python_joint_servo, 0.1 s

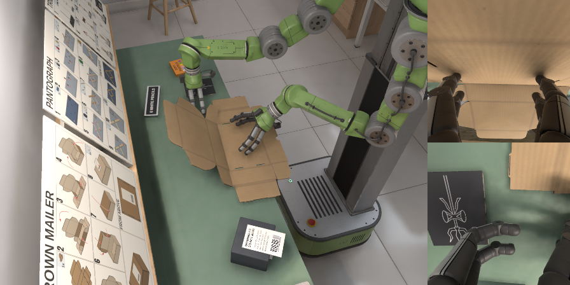R joints 10 26 15 55 140 119 44, 589 -282 808, 0 1 -100, 7 100 1, 69, tips 18 21 114, 18 106 126, -18 104 128, -18 17 119. L joints -44 -10 2 107 128 73 114, 477 -20 827, 75 -7 -66, 9 100 0, 126, tips 18 73 147, 18 -75 146, -18 -73 147, -18 73 147. Torso joints 728. Base. Camera 823 894 1919, -17 -63 -76, -96 27 -1
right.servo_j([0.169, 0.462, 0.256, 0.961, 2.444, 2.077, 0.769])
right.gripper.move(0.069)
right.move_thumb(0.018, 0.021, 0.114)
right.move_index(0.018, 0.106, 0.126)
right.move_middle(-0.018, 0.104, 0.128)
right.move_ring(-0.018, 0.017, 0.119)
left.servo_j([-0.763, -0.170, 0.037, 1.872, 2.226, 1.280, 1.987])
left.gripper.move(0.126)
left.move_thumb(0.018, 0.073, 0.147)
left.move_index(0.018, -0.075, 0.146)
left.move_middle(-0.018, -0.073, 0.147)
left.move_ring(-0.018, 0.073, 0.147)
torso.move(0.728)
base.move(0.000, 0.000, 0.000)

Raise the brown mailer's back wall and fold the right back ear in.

right.servo_j([0.173, 0.465, 0.251, 0.958, 2.446, 2.064, 0.775])
right.gripper.move(0.068)
right.move_index(0.018, 0.104, 0.127)
left.servo_j([-0.754, -0.159, 0.017, 1.835, 2.242, 1.241, 2.019])
left.gripper.move(0.116)
left.move_thumb(0.023, 0.058, 0.151)
left.move_index(0.018, -0.069, 0.148)
left.move_ring(-0.018, 0.073, 0.148)
torso.move(0.727)
base.move(0.000, 0.000, 0.001)
